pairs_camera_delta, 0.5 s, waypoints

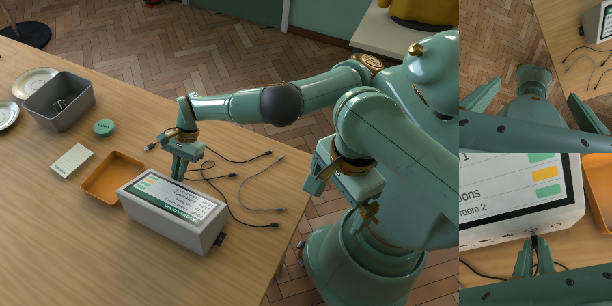R -148 68 1051, -23 89 39, -88 -36 32, 10. L 186 83 646, 3 61 80, -44 -71 56, 110. Camera 924, -3 -61 -80

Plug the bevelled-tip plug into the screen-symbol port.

R: position x=-4 y=+7 z=-5 rotation rx=-0.6 ry=-0.3 rz=+0.2 grip=-10 | L: position x=-1 y=+1 z=+0
